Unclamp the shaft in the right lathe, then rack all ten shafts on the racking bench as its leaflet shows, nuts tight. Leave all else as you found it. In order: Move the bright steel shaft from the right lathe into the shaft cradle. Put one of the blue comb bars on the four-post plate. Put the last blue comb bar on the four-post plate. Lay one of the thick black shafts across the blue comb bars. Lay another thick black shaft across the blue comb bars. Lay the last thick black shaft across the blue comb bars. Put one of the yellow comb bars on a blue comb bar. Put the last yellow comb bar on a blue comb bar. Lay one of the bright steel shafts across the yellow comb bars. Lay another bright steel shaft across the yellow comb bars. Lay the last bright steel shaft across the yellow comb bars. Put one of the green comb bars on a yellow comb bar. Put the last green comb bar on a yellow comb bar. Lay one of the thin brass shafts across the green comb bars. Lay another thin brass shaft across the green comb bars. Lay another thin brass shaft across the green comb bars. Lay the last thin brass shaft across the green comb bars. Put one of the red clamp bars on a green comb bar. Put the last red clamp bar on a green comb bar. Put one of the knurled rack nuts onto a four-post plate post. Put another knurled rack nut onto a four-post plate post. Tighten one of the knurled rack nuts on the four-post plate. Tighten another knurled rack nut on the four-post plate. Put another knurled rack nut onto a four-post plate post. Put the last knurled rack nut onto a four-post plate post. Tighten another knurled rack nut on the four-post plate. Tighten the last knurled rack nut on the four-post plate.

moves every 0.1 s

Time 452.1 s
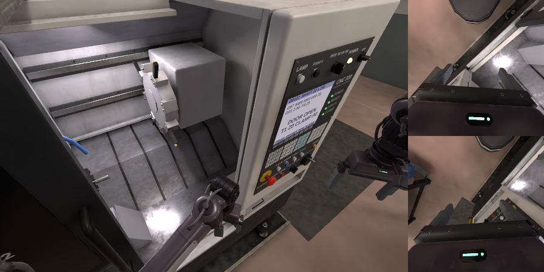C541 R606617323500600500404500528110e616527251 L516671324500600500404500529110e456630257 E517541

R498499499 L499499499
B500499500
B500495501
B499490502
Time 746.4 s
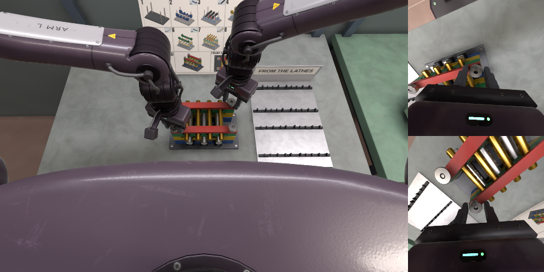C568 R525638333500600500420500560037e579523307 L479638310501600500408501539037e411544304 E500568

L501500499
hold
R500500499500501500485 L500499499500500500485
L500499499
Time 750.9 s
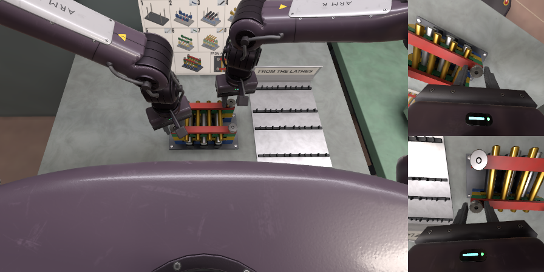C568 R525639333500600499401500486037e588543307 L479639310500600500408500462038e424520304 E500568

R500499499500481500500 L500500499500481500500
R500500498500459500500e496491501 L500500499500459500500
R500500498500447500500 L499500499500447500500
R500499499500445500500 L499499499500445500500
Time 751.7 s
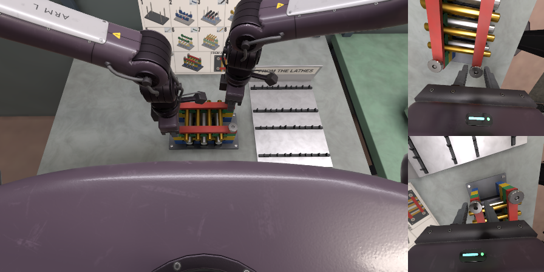C568 R525639333500600499494500400037e585533307 L479639311501600500518500402038e417529305 E500568

R500499499500445500500e492485500 L500500499500445500500
R500500499500444501500 L500500499500445500500
R500499499500444501500 L500499499500444500500e496511500
R500499498500445500500 L500499499500444500500
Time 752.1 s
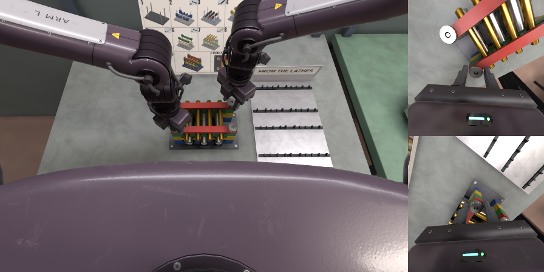C568 R525639333500600499570500429037e582527307 L480639311501600500586499448038e415534305 E500568

R500499499501445500500e495494500 L500500498500445500500
R500500499500444500500e497499501 L500500499500445500500
R501500499500444500500e498501501 L501499499500444500500
R501499499500445500500e499503501 L500499499499444501500
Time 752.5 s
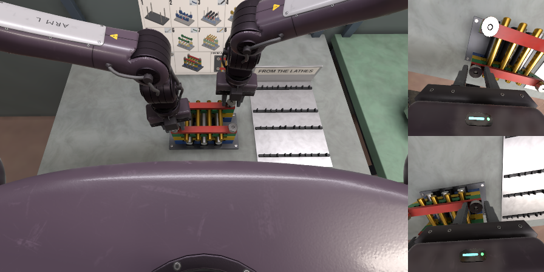C568 R525639333500600500600500505037e580526307 L479639310501600500595499530038e413539304 E500568

R500499499500445500500 L500500499499445500500
R500499499500445500500e499502501 L500500499500445500500e498509499
R500499499500445500500e501503501 L500499498500445501500e500505500
R501500499500444500500e501503501 L501499499500444500500e503497500
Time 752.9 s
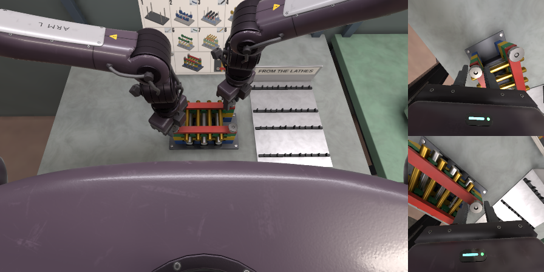C568 R525639333501600500563500578037e580526307 L479639310500600500542500591038e412543304 E500568

R500499499500444500500e499503501 L501500499500444500500
R500499498500444500500 L501499499499445500500e500504500
R500499499500445500500e500502500 L500499498499445500500e502498502
R500499499500445500500 L500499499500444500500
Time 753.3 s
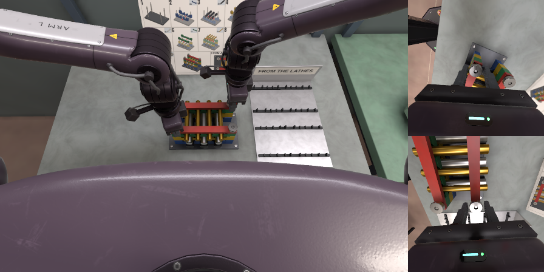C568 R525638333500600500483500599037e580525307 L480639310501600500460501592038e412542304 E500568

R501500499499445500500e500503501 L500500499500444500500e499505500
R500499499499445500500 L500500499500446500500
R500500499500463500500 L500499499500464500500
R500499499 L500499498500486500500
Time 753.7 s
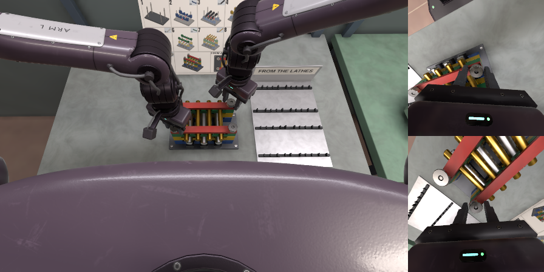C568 R525639333500600500422500562037e579524307 L479639310500600500409500542038e411545304 E500568

R501499498500498500500 L500499499500497500500
R501499499
hold
R500500499500500500484 L500500499500501500484
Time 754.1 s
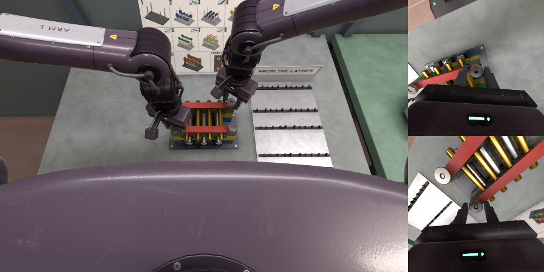C568 R525639333500600500421500561037e579524307 L479639311500600500408500539038e411545304 E500568

hold
L500499499500500500500
hold
hold
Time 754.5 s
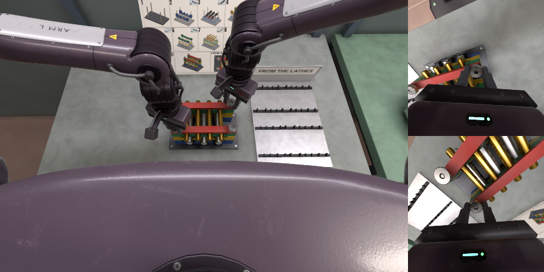C568 R525639333500600500421500561029e579524307 L479639311501600500408501540029e411545304 E500568

hold
R500499499500502500500 L500499499500501500500
R500499499500519500490 L500499499500519500490
R500499499500541500500 L500499499500541500500e503492501
R500499499500553500500 L500499499501553500500
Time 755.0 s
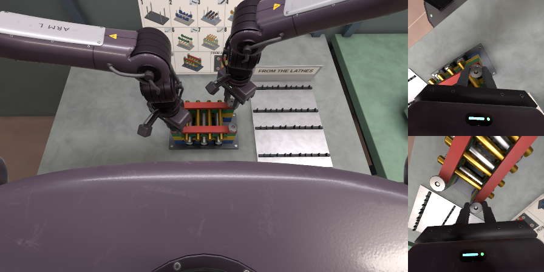C568 R525638333500600500443500582029e581526307 L479638311500600500424501565029e411543304 E500568

R500499499500555500500 L500499499501555500500e503491501
R500499499500555500500 L500499499500555500500
R500499499500556500500 L500499499501556500500e506488502
R500499499500556500500 L500499499501556500500
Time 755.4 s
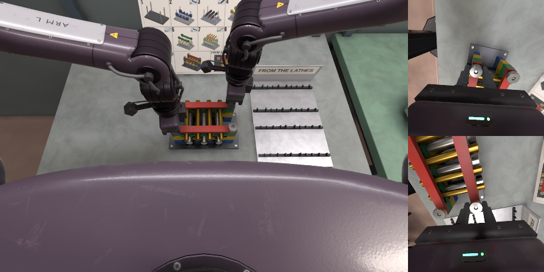C568 R525639333500600500523500597029e585533307 L479639310500600500498500600029e413539305 E500568

R500499499500556500500 L500499499501556500500
R500499499500555500500 L500499500501555500500e506489501
R500499499500555499500 L500499500501555500500
R500499499500556499500 L500499500501556499500
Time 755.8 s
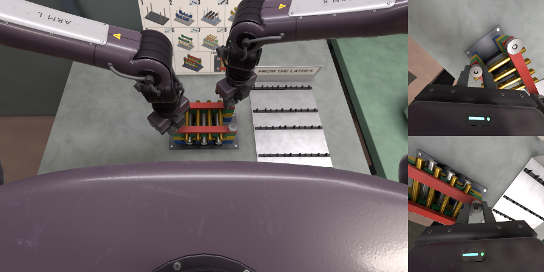C568 R525639333500600500588500548029e587540307 L479639310500600499573500568029e415534305 E500568

R500499499500555500500e500506500 L500499500501556499500e506489500
R500499499501555500500e499498500 L500499500501555499500
R500499499501556500500 L500499500501555499500e506487499
R500499499500556500500e497499501 L501499500501555499500
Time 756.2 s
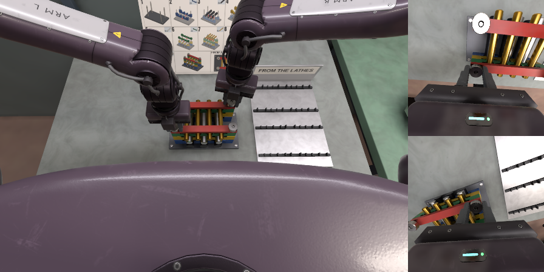C568 R525638333500600500594500466029e588541307 L479639310500600499600500491029e418528305 E500568

R501499499500555500500 L501499500501556499500
R500499499500555500500e497501501 L501499500501556499500
R501499499500556500500e497500501 L501499500501556499500
R501499499500556500500e497501501 L501499500500556499500
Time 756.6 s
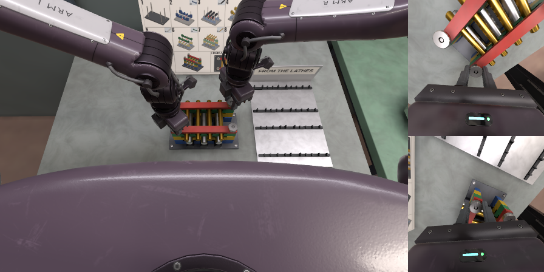C568 R525639333500600500537500407029e588541307 L479639310500600500559500419029e421524305 E500568

R501499499500556500500e498500501 L501499500500555499500e501497499
R501499499500555500500 L501499500500555499500
R501499499500555500500e498499501 L502499500500556499500e498503500
R501499499500556500500 L502499499500556500500
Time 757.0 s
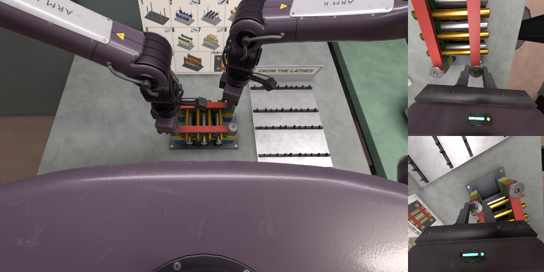C568 R525639333500600500456500410029e588541307 L479639311500600500479500402029e422522305 E500568

R501499499500556500500e498499501 L502499499500555500500e499502501
R501499499500556500500e497498501 L501498499500555499500e498502500
R500499499500554500500 L501498499500554499500
R500499499500536500500 L501498499501537500500
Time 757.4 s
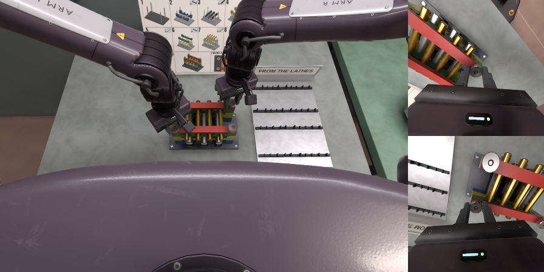C568 R525639333500600500404500473029e588542307 L479639310500600499414500450029e423521304 E500568

R501499499500514500500 L501498499501515500500
R501499499500503500500
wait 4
L502497498
hold
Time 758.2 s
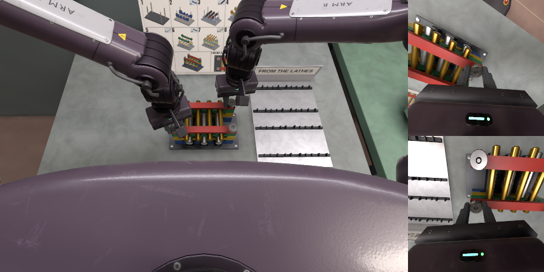C568 R525639333500600500401500485029e589543307 L479639310500600500408500461029e424520304 E500568

hold
L501499499500500500500
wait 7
R500499499500500500510 L501499499500500500510
R500499499500500500508 L501499499500500500508
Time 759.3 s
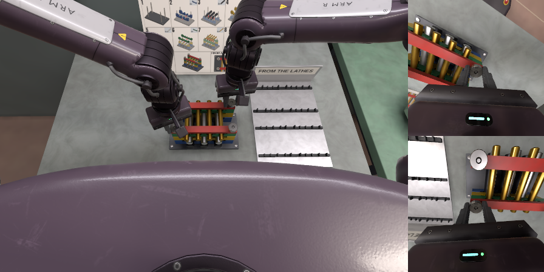C568 R525639333500600500401500485029e589543307 L479639311500600500408500461029e424520305 E500568

hold
hold
R501499498500497500500 L499500499500497500500
R500499498500479500500 L500499498500479500500
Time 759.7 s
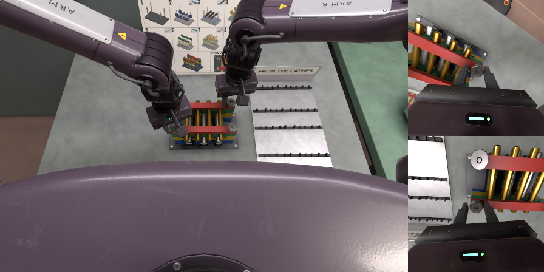C568 R525639333500600500401500484037e588543307 L479639311500600500408500460037e423521304 E500568

R500500499500457500500 L500498498500458500500
R499499499500447500500e496487501 L500498498500447500500
R500499499500445500500 L500499499500445500500
R500499499500444500500 L500499499500444500500e493512501
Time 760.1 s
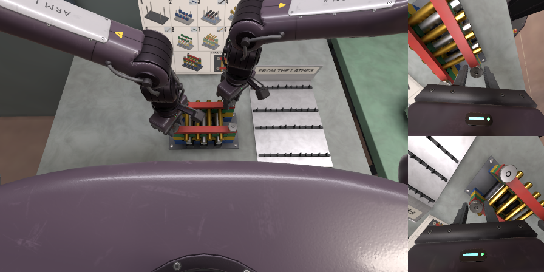C568 R525638333500600500437500422037e587538307 L480638310500600500458500409037e420525305 E500568

R500499498500444500500 L500499499500444500500
R500499498500445500500e493487501 L500499499500445500500
R500499499500445500500 L500500498500445500500
R500499499500445500500 L500500499500445500500
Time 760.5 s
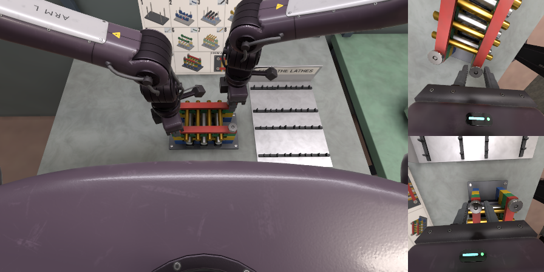C568 R525639333500600500516500401037e584533307 L480639310501600500540500408037e416531305 E500568

R500500499500444500500e491486500 L500500499500444500500e497511501
R500499499500444500500 L500499499500444501500
R500499499500445500500 L500499499500444500500
R500500498500445501500 L500500499500445500500
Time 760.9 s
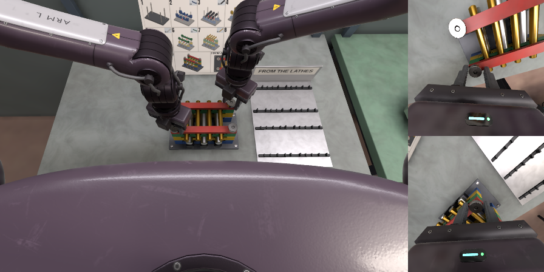C568 R525639333501600500585499447037e581527307 L480639311501600500595500469037e414536305 E500568

R500499499500445501500e495494500 L500500499499445500500e498510499
R500499499500445500500e497501501 L500499499500445500500
R501499499500445500500 L500499499500444500500
R501499499500444500500e499503501 L500499498500444500500
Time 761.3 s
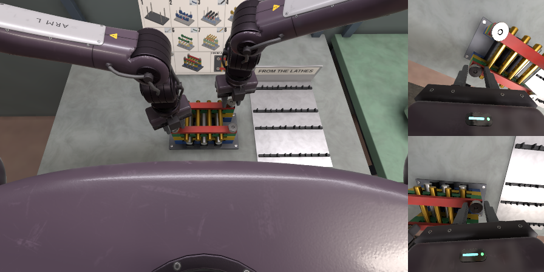C568 R525639333500600500596500527037e580525307 L479639310501600500586499551037e412541304 E500568

R500499499500444500500 L500500499500445501500
R500500499500445500500e500503501 L500500499499445501500e503499501
R500499499500444500500e501504501 L501499499499444500500e502495501
R501500498500444500500e500502501 L501499499500444500500
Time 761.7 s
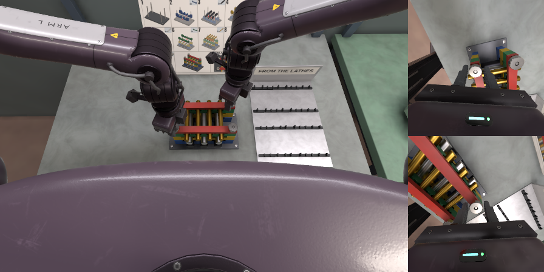C568 R525639333500600500543500590037e580526307 L480639311500600500520500598037e412542304 E500568

R500499499500445500500e500502501 L500500498500445500500e501500500
R500499499500445500500 L500499498500445500500e503496501
R500499499500445500500e500500500 L500499499500445500500
R500499499500444500500 L500500499500444500500
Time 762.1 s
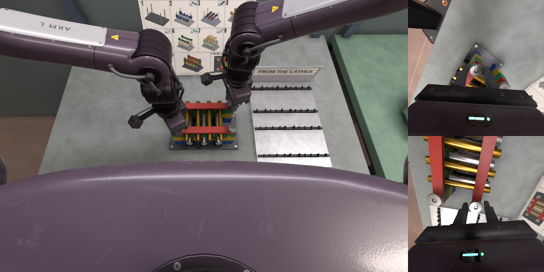C568 R525639333500600500461500592037e580526307 L480639311500600500440500580037e412543304 E500568

R501500498499447500500 L500500499499447500500e498509499
R500498499500466500500 L500499499499466500500
R500499499500487500500 L500499499500487500500
hold
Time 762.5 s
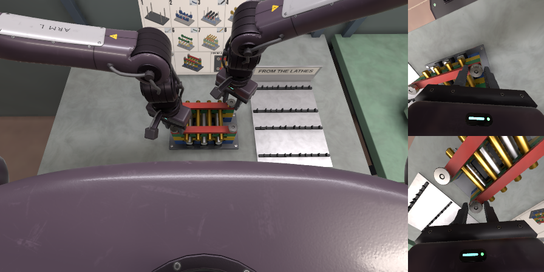C568 R525639333500600500420500561037e578523307 L480639311500600500408501539037e411545304 E500568

hold
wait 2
L500500499
L500501499
hold
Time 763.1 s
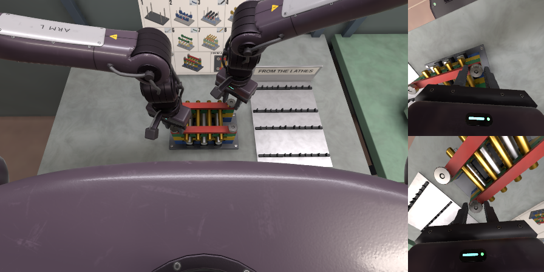C568 R525639333500600500420500561037e578523307 L479639311500600500408501539037e411545304 E500568

hold
hold
R500500499500500500463 L500499498500500500463
hold
L500499499
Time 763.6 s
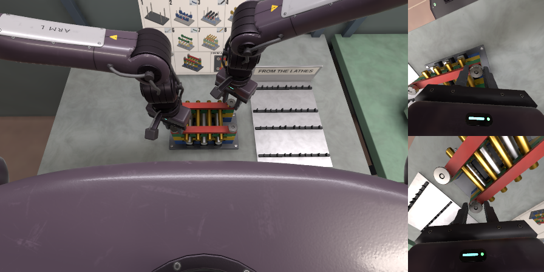C568 R525639333500600500421500561037e578523307 L479639310500600500408500539029e411545304 E500568

hold
hold
hold
R500499499500511500500 L501499499500511500500
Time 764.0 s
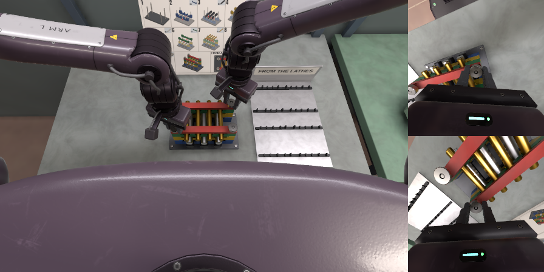C568 R525639333500600499422501562029e578523307 L479639310500600500409500541029e411545304 E500568

R500499499501533500500 L501499499501533500500
R500499499501549500500 L501499499501549500500
R500499499500555500500 L501499499500555500500e505489502
R500499499500556501500 L501499499500555500500
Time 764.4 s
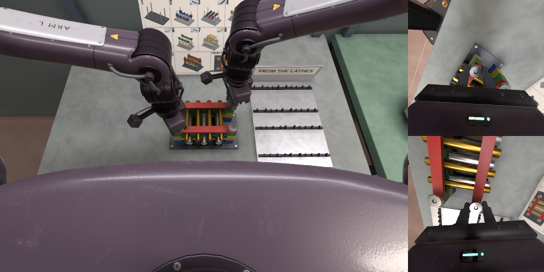C568 R525639333501600499483501599029e581528307 L479639310500600500459500591029e412542304 E500568

R500499499501555500500 L501499499501556500500
R500499499501555500500 L501499499501556500500e503489501
R500499499501556500500 L501499499501555499500
R500499499501556500500 L501499499501555499500e504489500
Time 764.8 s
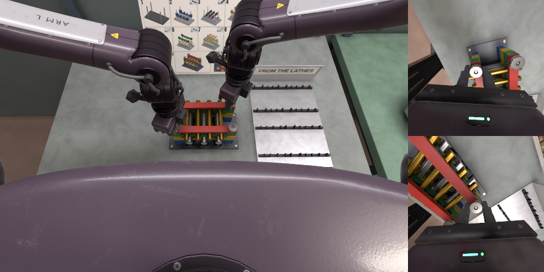C568 R525639333500600500562500578029e585534307 L479639310500600500541500591029e414537304 E500568

R500499499501555500500 L501499499501556500500
R500499499501556500500e504510500 L501499499501556500500
R500499499500556500500 L501499499500556499500
R500499499500555500500 L501499499500556499500e505486500
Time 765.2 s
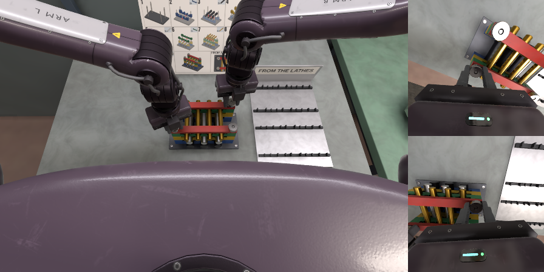C568 R525639333500600500600500505029e588540307 L479639310500600499595500530029e416533305 E500568

R500499499500555500500e499503501 L501499499501555499500
R500499499500556500500 L501499499501555499500
R500499499500556500500e497499501 L501499499500556499500
R501499499500555500500e496497501 L501499499500556499500
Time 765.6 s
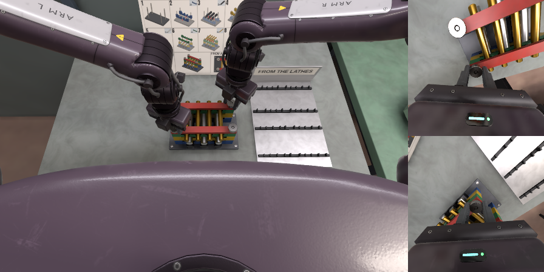C568 R525640333500600500571500430029e588542307 L479640310500600500586500449029e419527305 E500568

R501499499500555500500 L501499499500556499500
R501499499500557499500e497501501 L501499499500556499500
R501499499500557499500 L501499499500556499500e503495498
R500499499500557500500e498498500 L501499499500557499500e501500500
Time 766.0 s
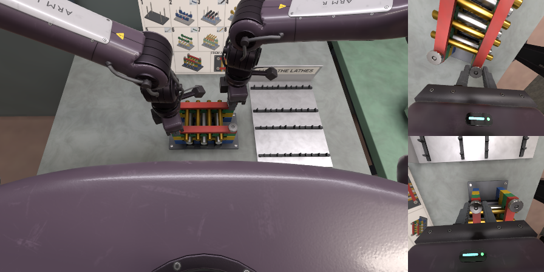C568 R525639333500600500495500400030e588541307 L480639310500600500520500402030e422523305 E500568

R500499499500557500500 L500499499501557500500
R500499499500556500500e498499501 L499499499501556500500e500501500
R500499499500557500500e497499501 L499499499500557500500
R500499500500557500500 L499499500500557500500e499501500
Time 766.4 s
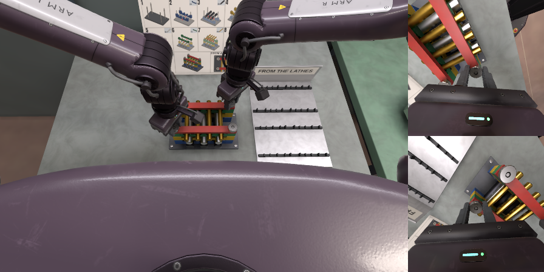C568 R525639333500600500422500437030e588541307 L479640310500600500440500420030e423522305 E500568

R500499500500557500500 L500499500500556500500
R501499499500546500500e502508500 L500499499500546500500
R500499499500523500500 L501499499500524500500e503499501
hold
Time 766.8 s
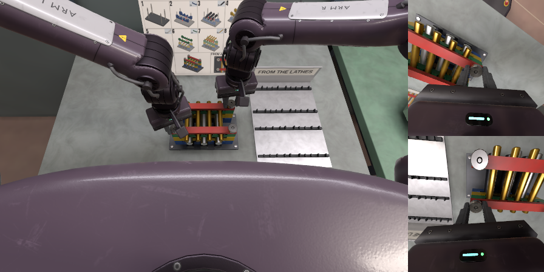C568 R525639333500600500401500484029e589545307 L479640311500600499408500460029e423521305 E500568

R500500498500502500500
hold
hold
R501500498500501500511 L501499499501501500511
hold
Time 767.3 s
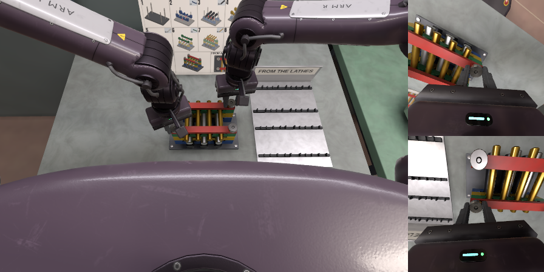C568 R525639333500600500401500485029e589545307 L479639310500600500408500461029e423521305 E500568

hold
hold
hold
hold
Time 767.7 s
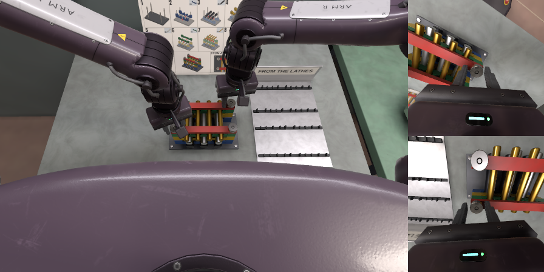C568 R525639333500600500401500485040e589545307 L480639310500600500408500461040e423521305 E500568

R500491499e499490500 L498493499500499500500
R503476499500499500500e501475498 L494478500500498500500
R508470498501496500500e503468495 L487472502500494499500
R516480496501490500500e508473492 L478482505500487500500
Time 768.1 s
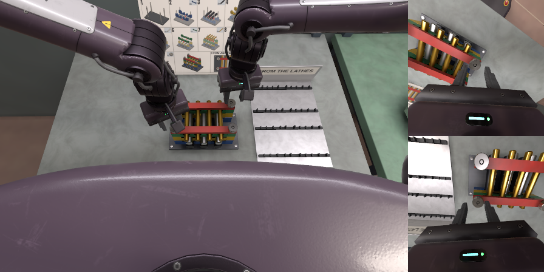C568 R527631333500600500401500483040e590536305 L477632311501600500410501457040e418517300 E500568

R523492495500485500500 L470494507499482500500
R527497497499483500500 L469498510500481500500e470509487
R529499497499482500500 L468499510500481500500e469514486
R529500496500483500500 L468499509500481500500e469518485
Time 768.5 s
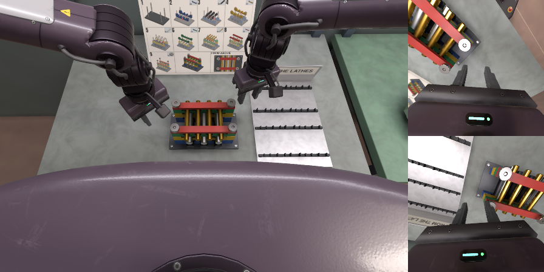C568 R538629332500600500409500459040e599532300 L463630316501600500425501434040e405519294 E500568

R529499495500483500500 L468499508500481501500e470518484
R529498495500483500500 L467499508500481501500e473519483
R529499495500483499500 L467499508500481500500e476517482
R529500496500483499500 L468498509500481500500e481511483
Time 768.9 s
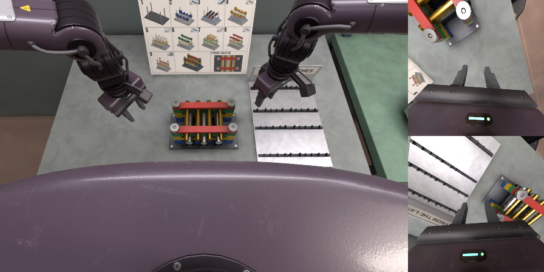C568 R551629330500600500422500437040e608530293 L449630320501600500447500415040e392527286 E500568

R529499496500483500500 L468498510500481501500
R530499496500483500500 L468499509500481501500
R530499495500483500500 L468499509500481500500
R529499495500483500500 L469500509500482500500
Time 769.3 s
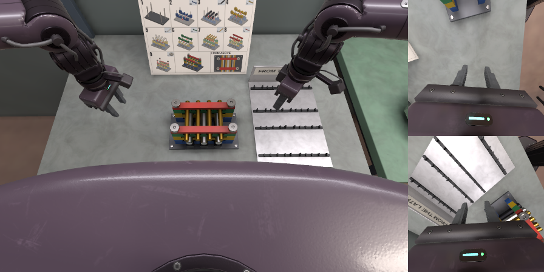C568 R564629329500600500441500419040e616531284 L435629324501600500474500403040e385530278 E500568

R528499495500483500500 L475500506500486500500
R528500496501483500500 L488500502500493501500
R523501496500487500500
R512501498500494499500 L501499499
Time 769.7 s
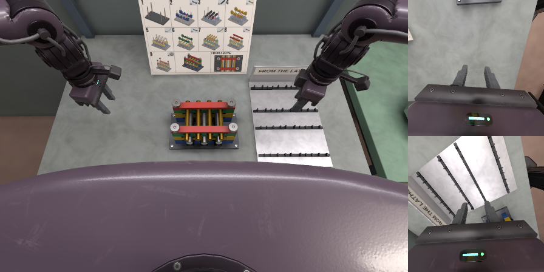C568 R575629327500600500462499407040e622532277 L428630326500600499487499401040e383532276 E500568

hold
R499499499500500500500
hold
hold
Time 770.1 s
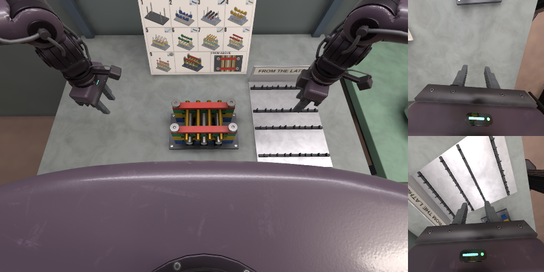C568 R576629327500600500463500407040e622532276 L428630326500600499487499401040e383532275 E500568

hold
hold
hold
R500500499
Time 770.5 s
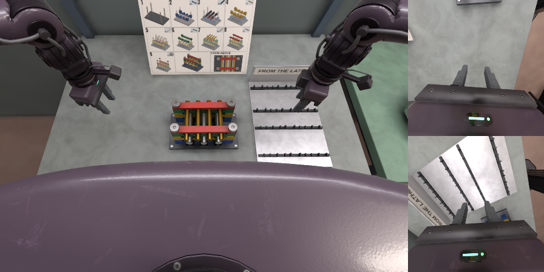C568 R576629327500600500463500407040e622532276 L428630326500600500487500401040e383532275 E500568

hold
hold
hold
hold
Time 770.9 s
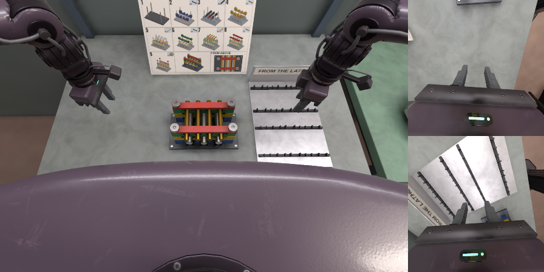C568 R576629327500600500463500407040e622532276 L428630326500600500487500401040e383532275 E500568

hold
